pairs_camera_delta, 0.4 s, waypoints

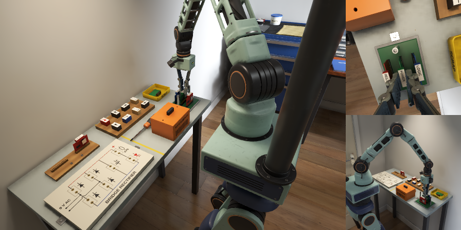R 55 -130 1132, 4 80 59, -85 -29 44, 12. Base. Camera 655, -4 -81 -59

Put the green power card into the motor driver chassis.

position x=+1 y=+13 z=+9 rotation rx=+0.0 ry=-0.1 rz=+0.0 grip=-12 | base forward=+0 left=+0 turn_left=+0.0
